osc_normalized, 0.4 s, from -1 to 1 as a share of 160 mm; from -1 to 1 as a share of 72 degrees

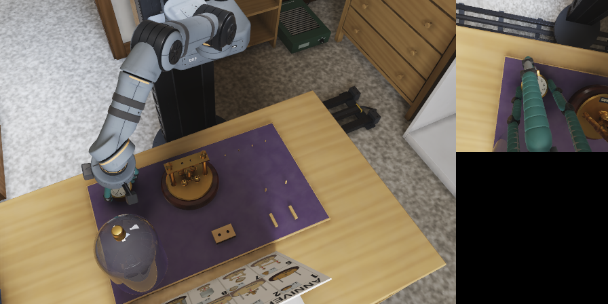R 420 -368 40, -32 -13 -94, -77 61 17, 76. Base. Camera 1005 -293 975, -49 23 -84, 41 91 0

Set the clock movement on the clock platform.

[0.000, 0.000, 0.000, 0.000, 0.000, 0.000, -0.03, 0.000, 0.000, 0.000]
